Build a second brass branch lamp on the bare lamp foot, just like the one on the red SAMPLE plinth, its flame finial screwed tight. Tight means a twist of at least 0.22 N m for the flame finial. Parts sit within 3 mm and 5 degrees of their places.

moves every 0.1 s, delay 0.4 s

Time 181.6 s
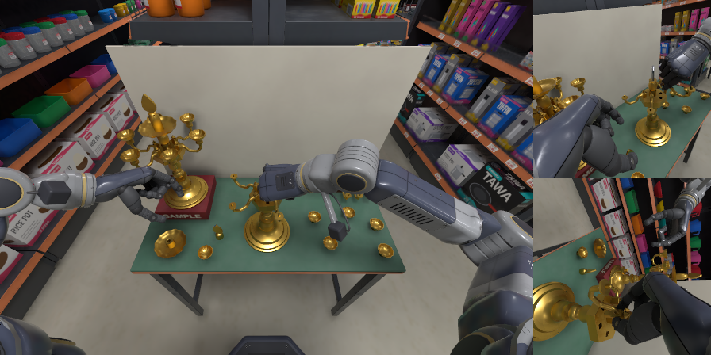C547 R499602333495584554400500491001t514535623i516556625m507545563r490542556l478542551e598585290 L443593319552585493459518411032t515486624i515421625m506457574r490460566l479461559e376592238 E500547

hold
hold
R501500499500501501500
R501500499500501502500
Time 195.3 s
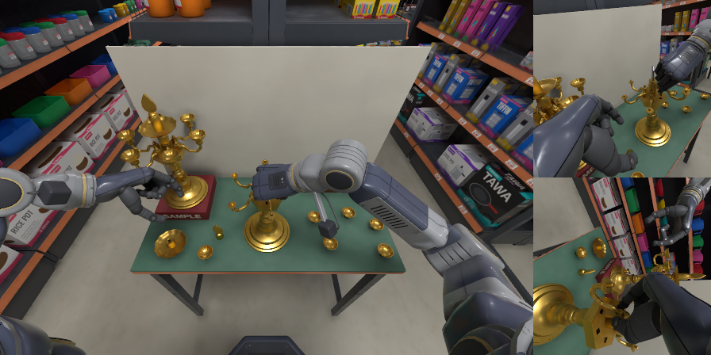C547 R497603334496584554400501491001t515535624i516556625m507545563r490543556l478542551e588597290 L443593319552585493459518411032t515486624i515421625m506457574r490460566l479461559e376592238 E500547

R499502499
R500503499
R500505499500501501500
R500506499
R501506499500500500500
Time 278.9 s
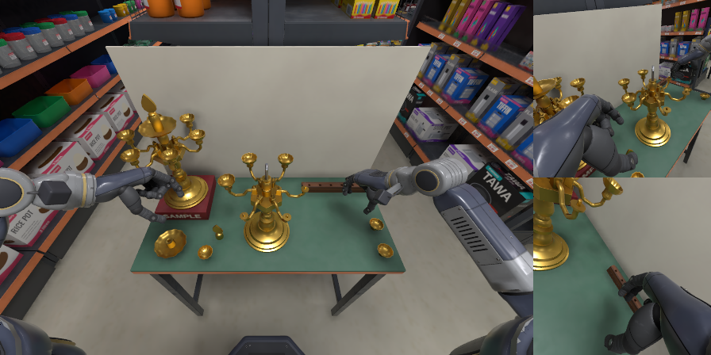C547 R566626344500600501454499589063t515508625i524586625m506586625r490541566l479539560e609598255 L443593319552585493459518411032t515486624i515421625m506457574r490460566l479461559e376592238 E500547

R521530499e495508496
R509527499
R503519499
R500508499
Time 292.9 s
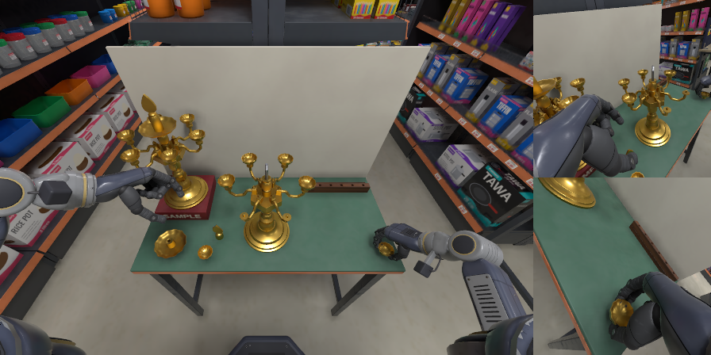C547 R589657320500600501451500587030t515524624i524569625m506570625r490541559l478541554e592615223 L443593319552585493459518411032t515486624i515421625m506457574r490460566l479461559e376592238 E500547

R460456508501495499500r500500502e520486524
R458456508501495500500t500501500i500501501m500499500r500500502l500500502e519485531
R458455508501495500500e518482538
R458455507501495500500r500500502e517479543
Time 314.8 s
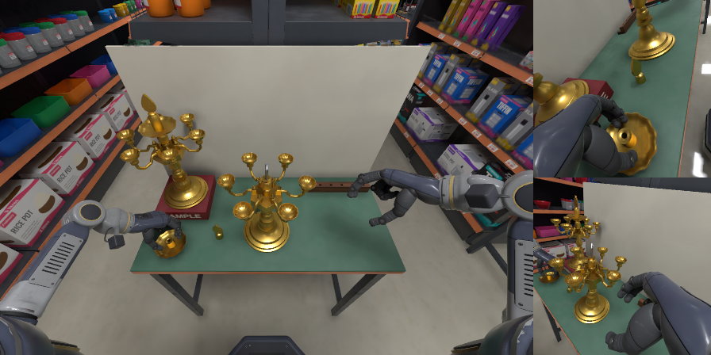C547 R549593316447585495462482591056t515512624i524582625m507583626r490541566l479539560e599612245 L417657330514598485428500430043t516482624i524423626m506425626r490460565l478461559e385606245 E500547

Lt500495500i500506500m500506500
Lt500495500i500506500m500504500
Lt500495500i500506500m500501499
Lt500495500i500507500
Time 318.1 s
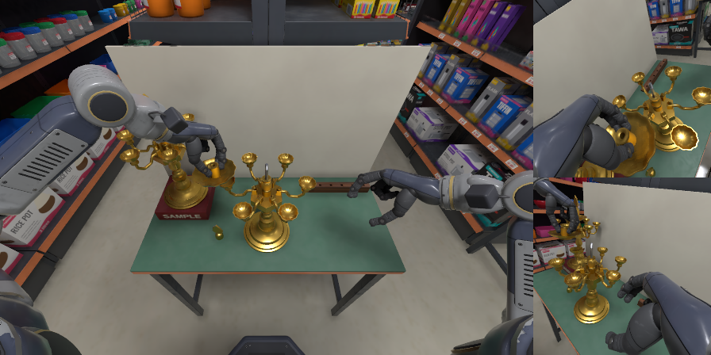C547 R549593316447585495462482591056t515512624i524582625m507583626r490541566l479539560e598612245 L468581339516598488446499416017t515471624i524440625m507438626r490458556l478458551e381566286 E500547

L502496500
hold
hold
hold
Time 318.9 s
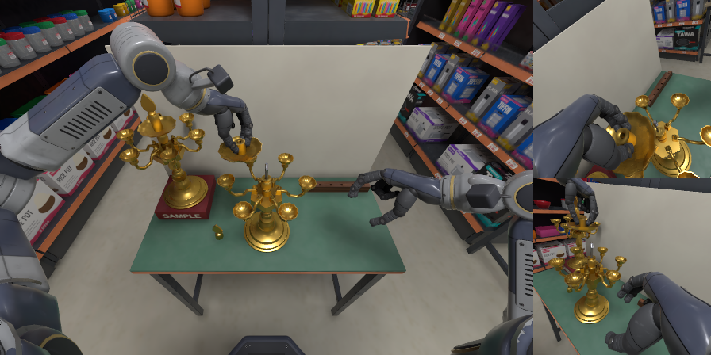C547 R549592316447585495462482591056t515512624i524582625m507583626r490541566l479539560e599612245 L481572346517598489449500414017t515471624i524440625m507438626r490458556l478458551e393554299 E500547

L526502493501500502500e517489512
L521501494501500502500
L514500495
L508502496501500501500
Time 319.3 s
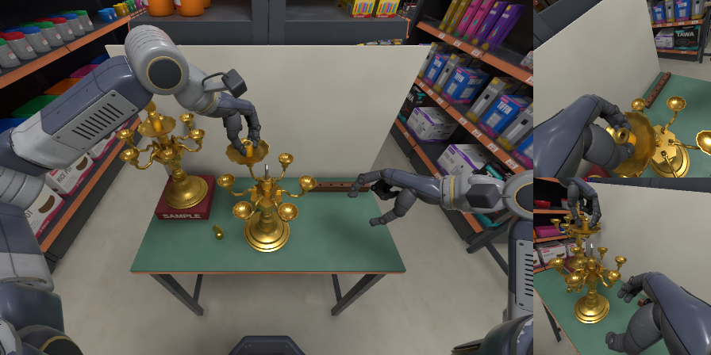C547 R549592316447585495462482591056t515512624i524582625m507583626r490541566l479539560e599612245 L487573345516598490449500414017t515471624i524440625m507438626r490458556l478458551e396554301 E500547

L504503497
L502504498
L500506499
L499507499
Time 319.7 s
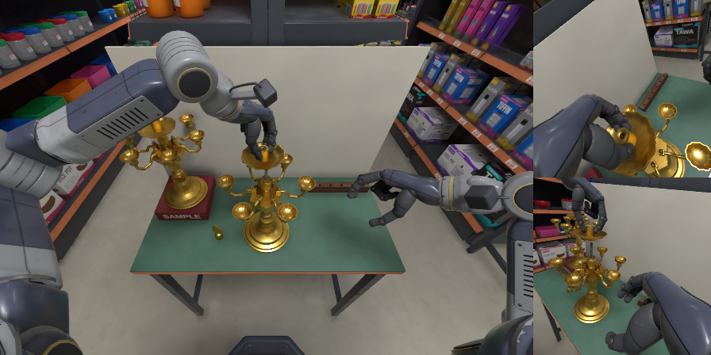C547 R549593316447585495462482591056t515512624i524582625m507583626r490541566l479539560e598612245 L495575343514599491449499414017t515471624i524440625m507438626r490458556l478458551e401551305 E500547

L499506499t504476491r500499500
hold
hold
hold
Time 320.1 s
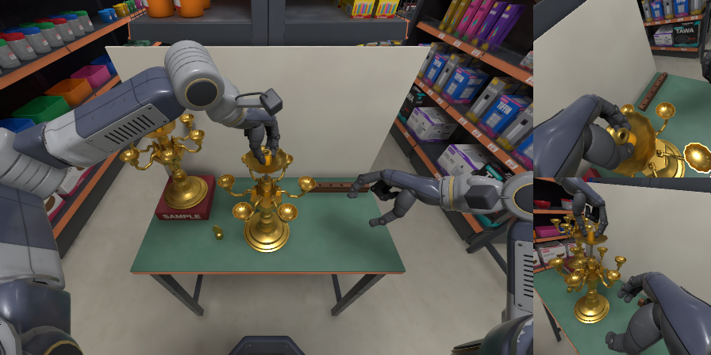C547 R549593316447585495462482591056t515512624i524582625m507583626r490541566l479539560e598612245 L496578343513599491449499414017t515471624i524440625m507438626r490458556l478458551e403552306 E500547

hold
L499510498
L499522498
L499524499e497513499
L499519499e497510498
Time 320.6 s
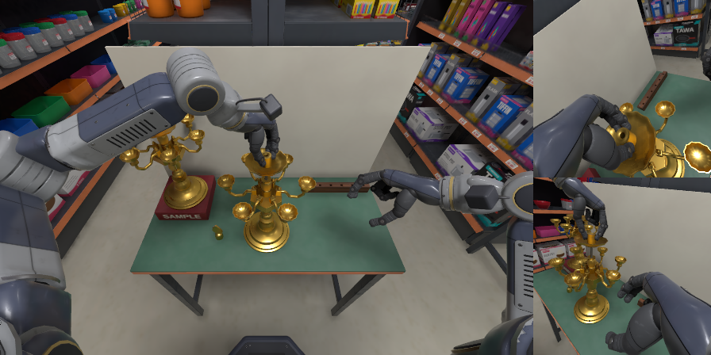C547 R549593316447585495462482591056t515512624i524582625m507583626r490541566l479539560e598612245 L496580343513599491449499414017t516471624i524439625m507438626r490457556l478458551e402553306 E500547

L499510499e498505499
L499502499e500502500
L499499499
hold
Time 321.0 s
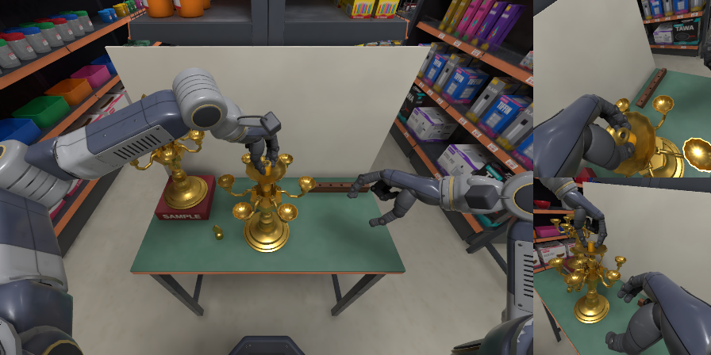C547 R549593316447585495462482591056t515512624i524582625m507583626r490541566l479539560e598612245 L496587343513599491449499414017t516471624i524439625m507438626r490457556l478458551e401557305 E500547

hold
hold
L499500499t501488497i499506498m499506498
Lt500501500i500501500m500501500
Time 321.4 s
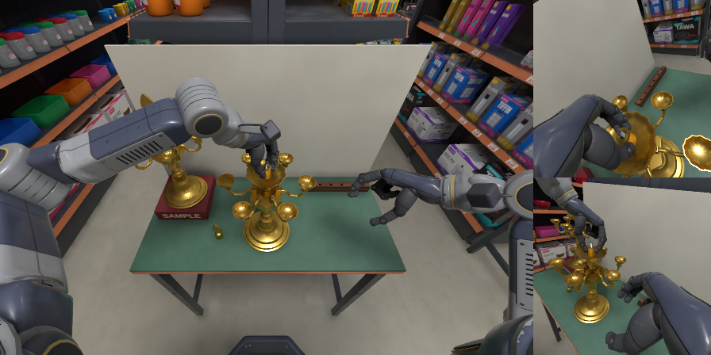C547 R549592316447585495462482591056t515512624i524582625m507583626r490541566l479539560e599612245 L496590343513599491449499414017t516471624i524439625m507438626r490457556l478458551e401558305 E500547

Lt500501500i500498500m500498500
Lt500502500i500497500m501497500
Lt500502500i500496500m500496500
Lt500507500i500490500m500491500r500501502l500501501
Lt499507500r500501504l501502505
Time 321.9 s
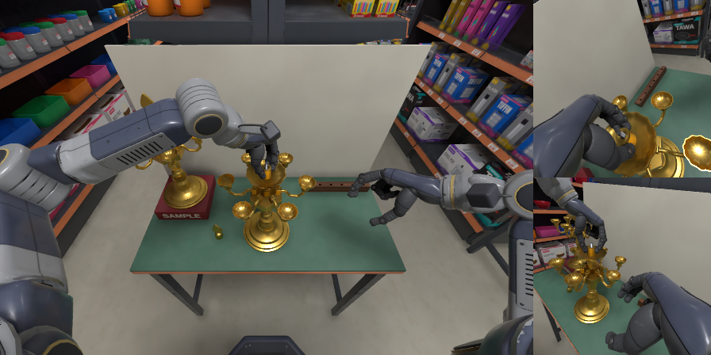C547 R549592316447585495462482591056t515512624i524582625m507583626r490541566l479539560e599612245 L496590343513599492449500414020t516473624i525439626m506437626r490457556l478458551e401558305 E500547

Lt499504500i499494500l500501503
Lt499500500r500501506l501502505
Lr500501505l500501504
Lr500501505
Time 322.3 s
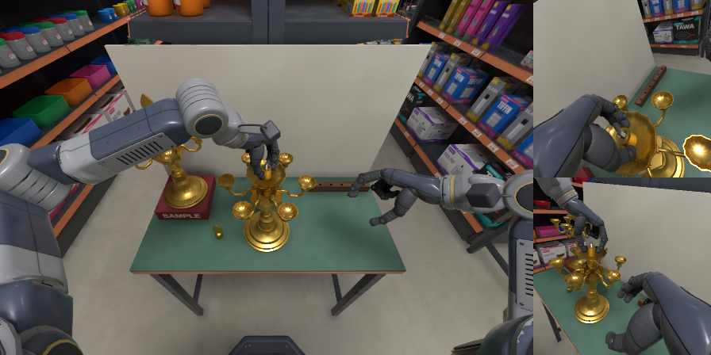C547 R549592316447585495462482591056t515512624i524582625m507583626r490541566l479539560e599612245 L496590343513599491449499414032t516478624i525431626m507430626r490458557l478458552e401558305 E500547

Lr500500502
L499494499r500500501l501500501
L500486499r500500501
L499480498
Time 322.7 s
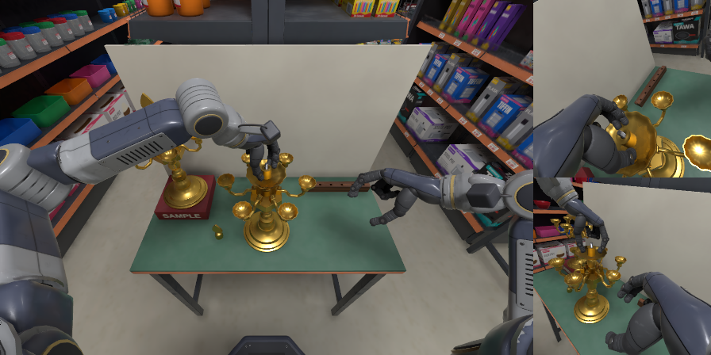C547 R549592316447585495462482591056t515512624i524582625m507583626r490541566l479539560e599612245 L496590343513599491449499414037t515479624i524428626m507427626r490459564l478461558e401558305 E500547

L498476498l500500501e500485500
L494478497500499499500
L488482496
L479490494499498499500
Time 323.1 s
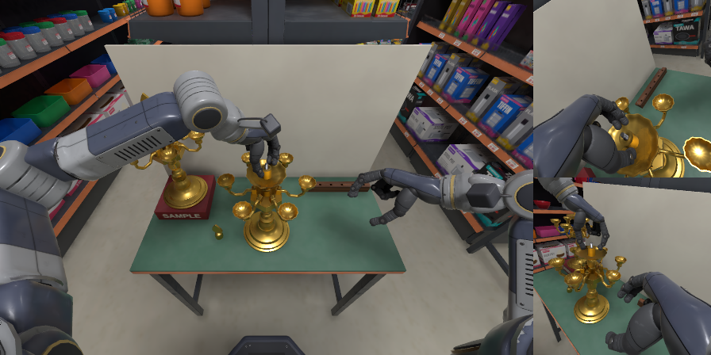C547 R549592316447585495462482591056t515512624i524582625m507583626r490541566l479539560e599612245 L496586343513599491449499414037t515479624i524428626m507427626r490460566l479461559e401557305 E500547

L469498491499497498500
L459509486499496497500e466516471
L452518481498495497500e461524461
L449526479498495498500e463529454
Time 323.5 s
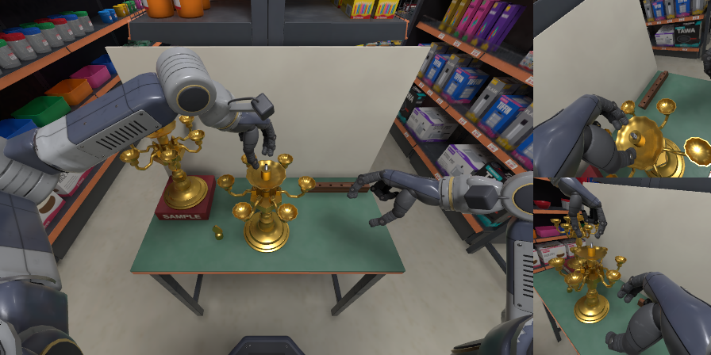C547 R549593316447585495462482591056t515512624i524582625m507583626r490541566l479539560e598612245 L492578342514599492450500413037t515479624i524428626m507427626r490460566l479461560e400553304 E500547

L450530479498495498500e468533449
L456533483497496498500e477533451
L465534489497496499500e485529458
L475538496499496500500
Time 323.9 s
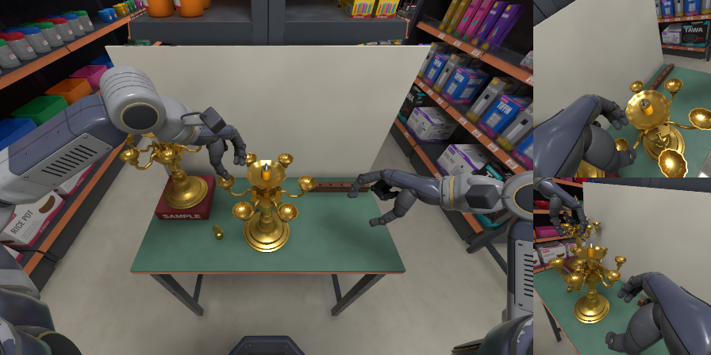C547 R549593316447585495462482591056t515512624i524582625m507583626r490541566l479539560e598612245 L474583336519598491456500410037t515479624i524428626m507427626r490460566l479461560e386560292 E500547

L484543501500495500500
L492549506500494501500
L500554511501494502500e508526493
L505556513502494503500e511526497
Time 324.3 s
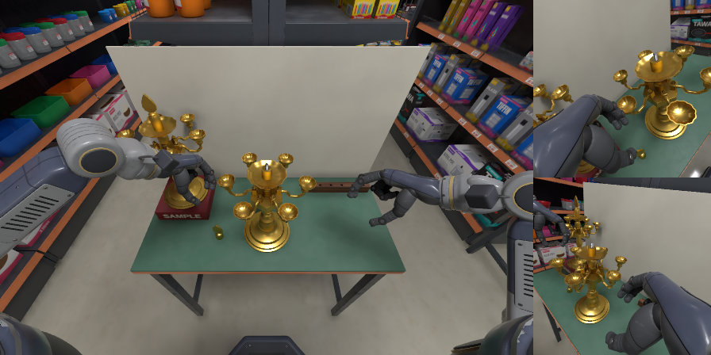C547 R549593316447585495462482591056t515512624i524582625m507583626r490541566l479539560e599612245 L456598331522597489462498407037t515479624i524428626m507427626r490460566l479461560e375574271 E500547

L507555511503495503500e514528498
L506548508502496502500e512525496
L503537504e509518495
L501523500501499500500e506511495
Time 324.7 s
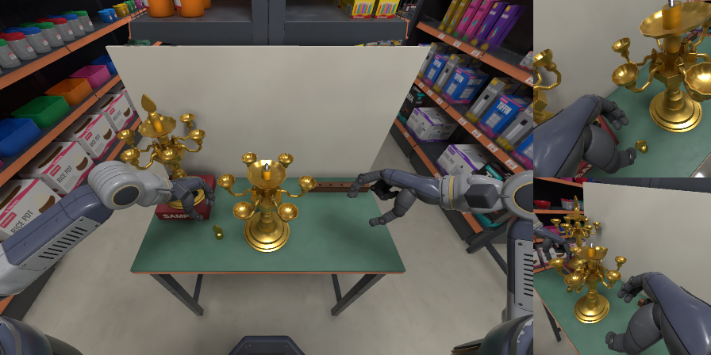C547 R549593317447585495462482591056t515512624i524582625m507583626r490541566l479539560e599612245 L454621334522597491470498405037t515479624i524428626m507427626r490460566l479461560e376587263 E500547

L500510499
hold
hold
L499507500500498500500t500496500i500505500m500505500
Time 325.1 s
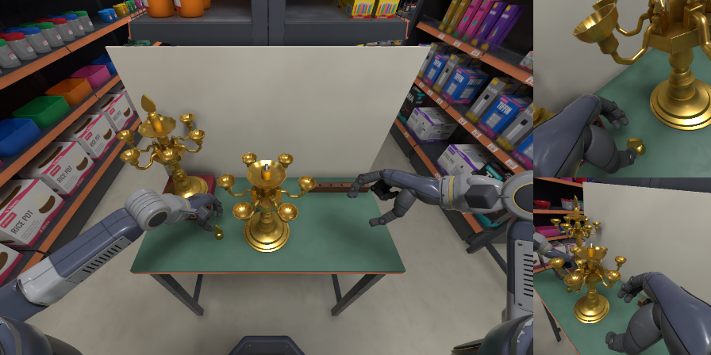C547 R549593316447585495462482591056t515512624i524582625m507583626r490541566l479539560e598612245 L456641337520598494475499403037t515479624i524428626m507427626r490460566l479461560e381597261 E500547

L499515500500497500500t500495500i500506500m500506500
L499520500500498500500i500506500m500506500
L499520500t500496500i500506500m500506500
L500517499t500496500i500506500m500506500
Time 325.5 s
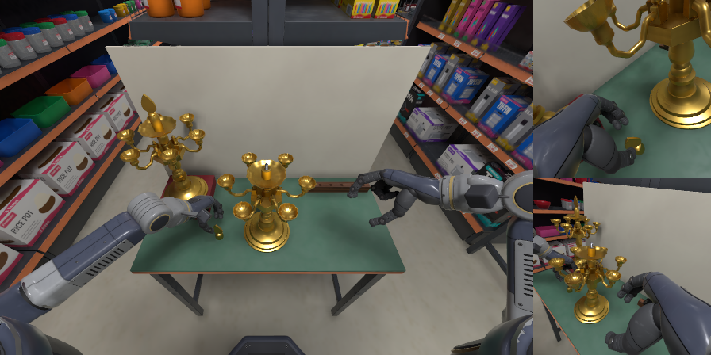C547 R549593316447585495462482591056t515512624i524582625m507583626r490541566l479539560e598612245 L456642338520598495475500403036t515479624i524428626m507427626r490460566l479461560e382599260 E500547

L500512499t500496500i500506500m500506500
Lt500496500i500506500m500506500
L500501499t500496500i500506500m500506500
L500500499t500496500i500506499m500506499
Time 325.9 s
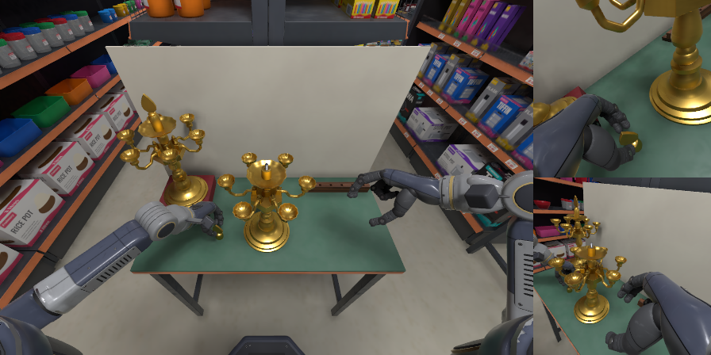C547 R549593316447585495462482591056t515512624i524582625m507583626r490541566l479539560e598612245 L455651338520598495478500403023t515473624i524436626m507435626r490460566l479461560e384603258 E500547

Lt500495500i500507499m500506499
Lt500495500i500506500m500506500
Lt500495500i500504500
Lt500497499i499501499m499501499
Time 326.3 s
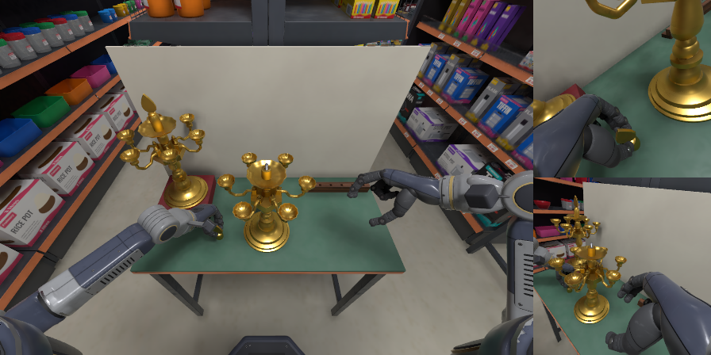C547 R549593316447585495462482591056t515512624i524582625m507583626r490541566l479539560e598612245 L455653338520598495478500403011t515469624i524443626m507443626r490460566l479461560e385604257 E500547

Lt500492497i498503498m499503497r500500498l500500498
Lt501486495i498506497m499505496r500500497l501500497
Lt501486495m500506496
Li499508497m500507497r500500497l501499497
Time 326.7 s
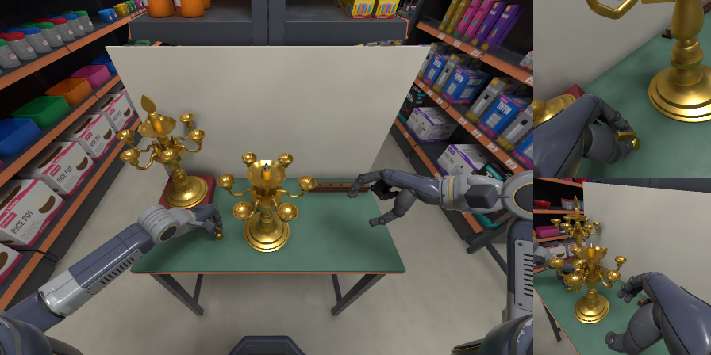C547 R549593316447585495462482591056t515512624i524582625m507583626r490541566l479539560e598612245 L455653338520598495478500403003t515466625i524448626m507447626r490460566l479461560e385604257 E500547

Lr500500497
Ll500500498
R500496499e501495500 L500495499r500500497l500500498e499494502
R500489499e501488500 L500488499e499487502
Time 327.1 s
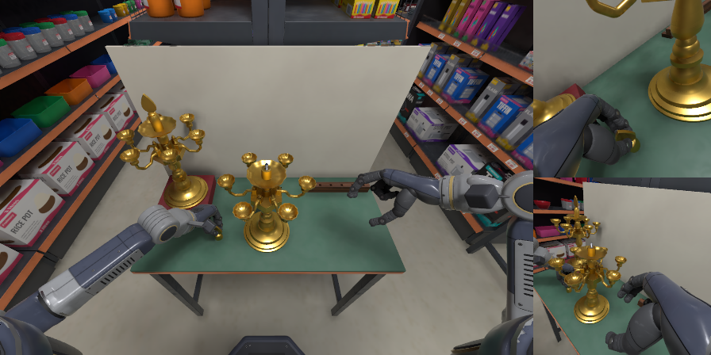C547 R549593316447585495462482591056t515512624i524582625m507583626r490541566l479539560e598612245 L455653338520598495478500403001t515464624i524447625m506447625r490460563l479461557e385604257 E500547

R500482499e500482501 L500481499r500499497l500499498e500482501
R500476498e501478502 L500476499e500479501
R500473498e503475503 L500473499e499477502
R499475499e503476503 L500474499t502487496r500499498l500499498e499478502
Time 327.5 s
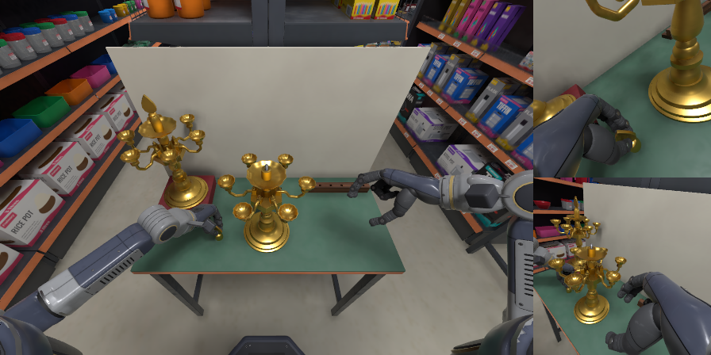C547 R549593316447585495462482591056t515512624i524582625m507583626r490541566l479539560e599613245 L455653338520598495478500403001t515464624i524448625m507447625r490460560l479460554e385604257 E500547

R499479499e501479502 L500478499e500480501
R500481499e500481501 L499480499e500480501
R500481499e499481500 L499481499r499499499e500481501
R500481499e499481500 L500481499e501481500
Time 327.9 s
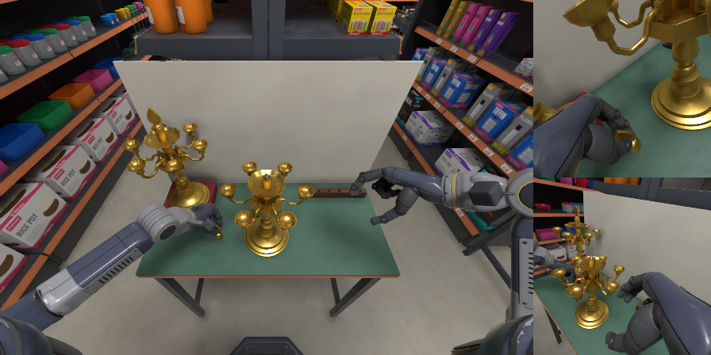C547 R549591316447585495462482591056t515512624i524582625m507583626r490541566l479539560e600612246 L455652338520598495478500403001t515464624i524448625m507447625r490459558l478459553e384604257 E500547

R500481498e499481500 L500480499e501480501
R500480498e500480500 L500479499e500480501
R500481499e499481500 L500481499e500481501
R500487499e496485498 L500486499e502482500
